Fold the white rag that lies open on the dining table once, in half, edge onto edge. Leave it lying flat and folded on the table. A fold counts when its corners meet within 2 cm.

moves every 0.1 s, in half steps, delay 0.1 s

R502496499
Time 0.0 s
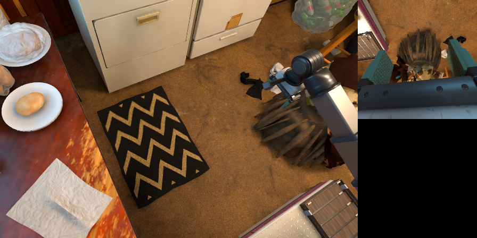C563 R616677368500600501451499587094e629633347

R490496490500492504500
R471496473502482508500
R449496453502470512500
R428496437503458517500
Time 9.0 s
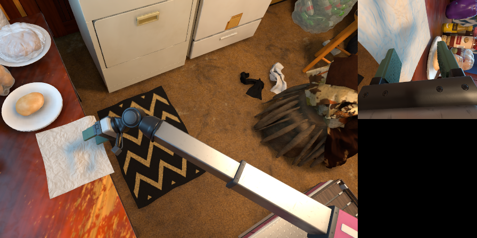C563 R441706324415543468460410485062e504683326

R584508458503480496500
R559504469503486496500
R530500483501492497500
R510496494500498500497
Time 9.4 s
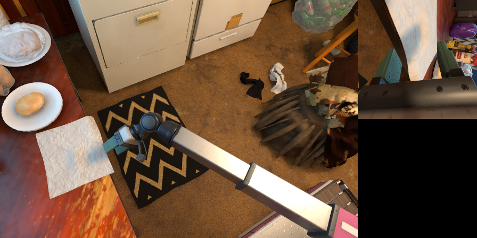C563 R459708315422546457460411478062e518684323

hold
R502496499500500500500
hold
hold
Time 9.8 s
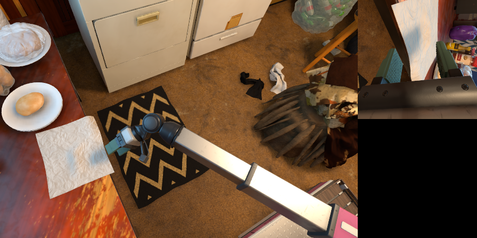C563 R460708314423546457460411477059e519684322

hold
hold
R481488486503500496500
R456482470504500491500
R431484454506500490500
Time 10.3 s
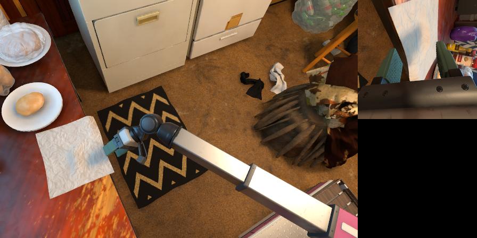C563 R457707312424548457458412476059e517683321

R419490445505500493500
R430502452503500496500
R455514468
R481520486
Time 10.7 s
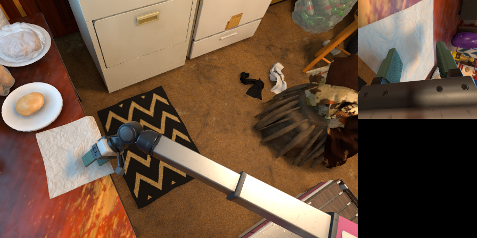C563 R441708302426553458454415474059e501680312

R497518495
R507508501500496500500
R512502500500492500500
R514502501500492500500
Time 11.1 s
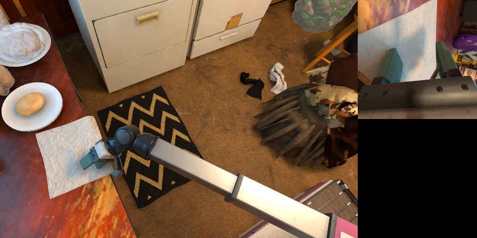C563 R440711301427553457454415473058e498683310

R518498504500492500500
R521484509
R530470517500500500500
R556472542497504504500
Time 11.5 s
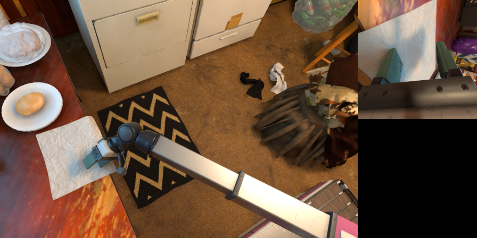C563 R443709302429553454456415472059e500683313

R578490562495508507500
R572500556495508507500
R552500540497506506500
R526496522
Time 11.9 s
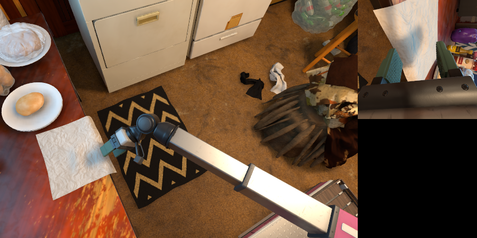C563 R457708313424548456458412476059e515683321

hold
hold
hold
R503496498
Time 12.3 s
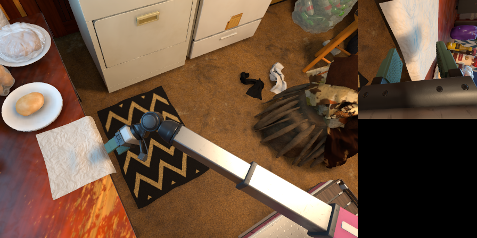C563 R459708315423547456459412477059e518683323

hold
hold
hold
R505504502492490507507
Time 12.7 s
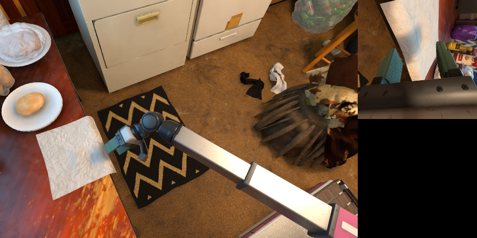C563 R459708315423547456459412477059e518684323

R509514504484478516518
R513524507476466523500
R515530506470460528526
R512530505469460531500
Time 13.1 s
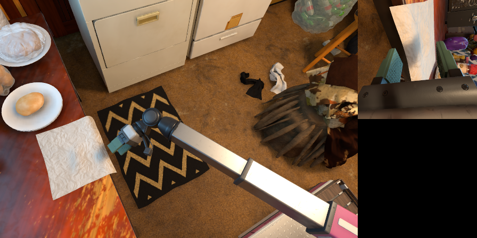C563 R461713316429531437474405483059e517693331

R504528500472466532524
R486518492480482525500
R470508483487494519495
R462502478494498510500
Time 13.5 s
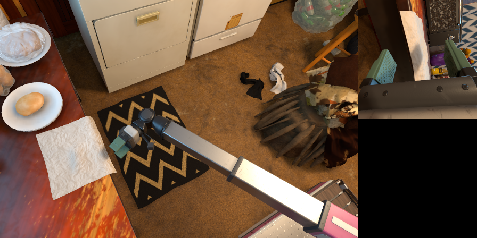C563 R459719315439504421496400498080e511711340

R465498478498500505460
R479494487499500503460
R495494496500500500460
R503496501500500500460
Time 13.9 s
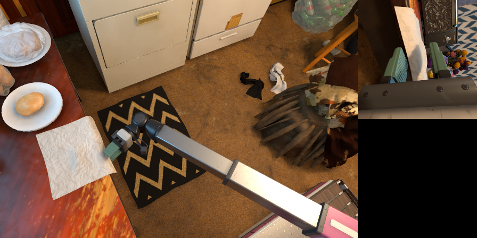C563 R453720312439500420500400500026e504715337

hold
hold
hold
hold
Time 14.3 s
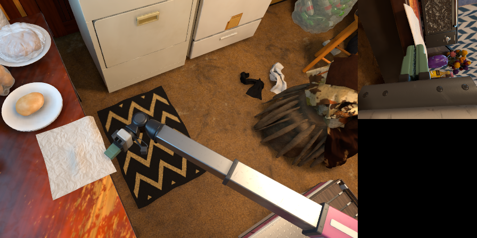C563 R453720312439500420500400500002e504715337

R502494499
hold
R502494499501500497500
R502488499509500483500
R500478500518500467500
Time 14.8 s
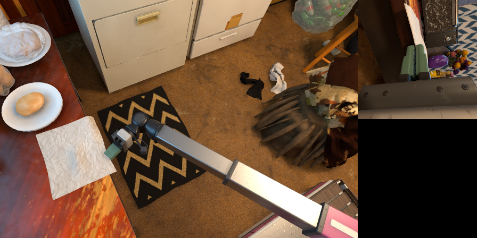C563 R453720312439501421499400500002e504715337

R498470497527500450500
R495466496533500440500
R494464494535500437500
R492464493535500437500
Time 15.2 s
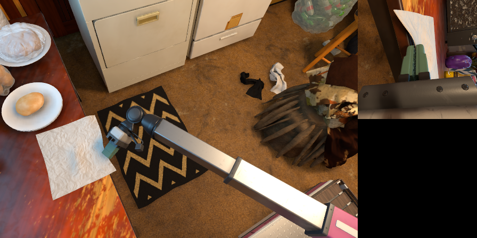C563 R452715311445535424466408482002e501695335

R489464492535500437500
R487466493535500435500
R482470489533500436500
R479470487534500438500
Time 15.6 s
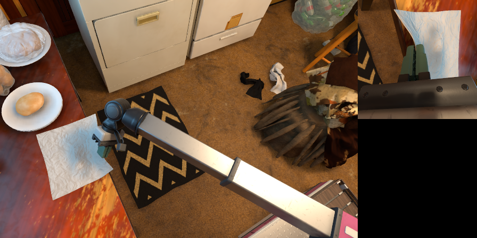C563 R450708310472574438429441462002e486672328

R472468483535498437500
R466464480532498438500
R449462471521500460500
R437462465508500489500
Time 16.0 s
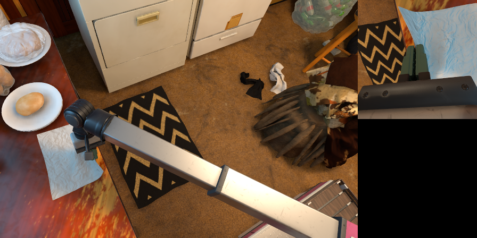C563 R443702307511591459413490453002e461658316

R440470467495500512500
R452480472486500524500
R474488482488500520500
R492494493
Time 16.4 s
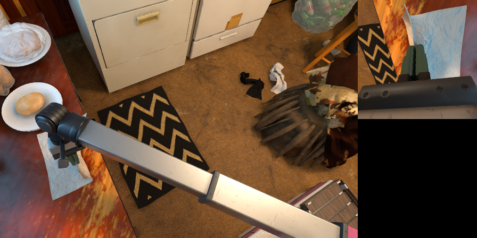C563 R431696300509591459413487453002e450653310

hold
R502496499
hold
hold
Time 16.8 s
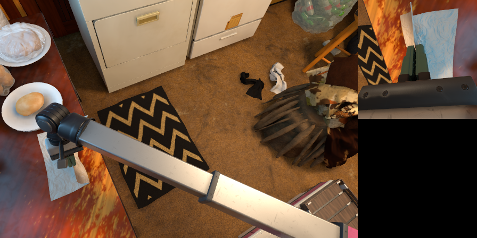C563 R429696299506590457413483453002e450653310

hold
hold
hold
hold
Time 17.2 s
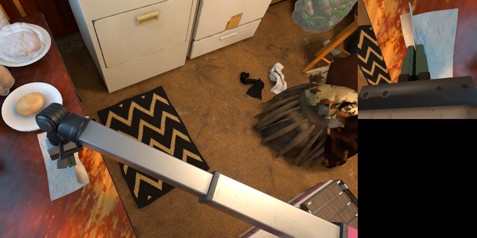C563 R429696299506590457413483453002e450653310

hold
R494496494493488508500
R485496490486476517500
R474500487483468523500
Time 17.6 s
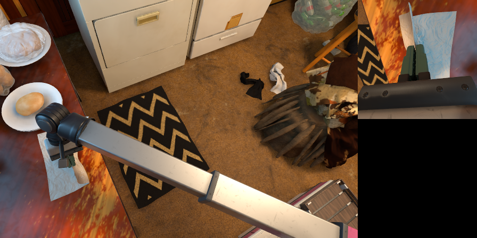C563 R428697298505589454417478449002e450654310

R468504484479466528500
R460516477477472529500
R456526474477484529500
R461540476480498525500
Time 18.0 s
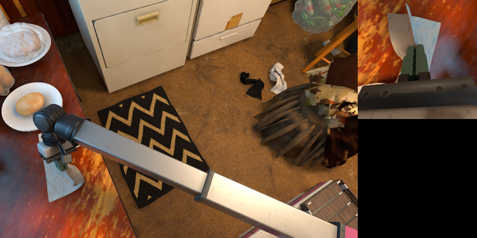C563 R420700294499581441436455438002e444659313

R472550483485508518500
R485546490493514508500
R495538496500518500500
R502520499502514499500
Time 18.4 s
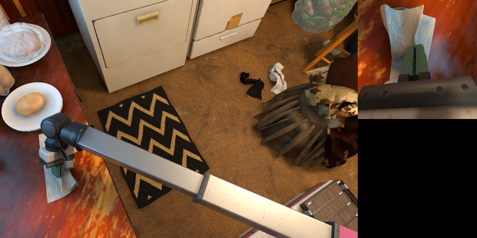C563 R414711291487575435438443446002e444672313

R503502501502506499500
hold
hold
hold
hold
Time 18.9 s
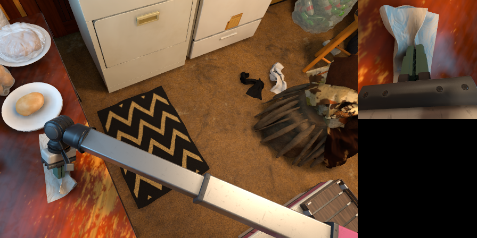C563 R414713291485576436435444449002e445675312

hold
R501492497
hold
R503494498
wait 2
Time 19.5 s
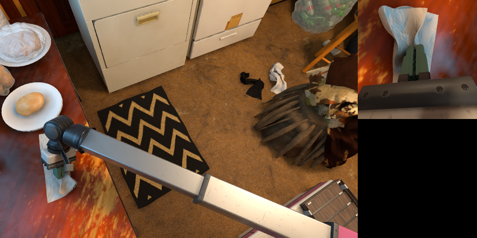C563 R414713291485576436435444449002e445674312

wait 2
R509472504504512495500
R518448508509522488500
R537430516518524474500
R553432525521520460500
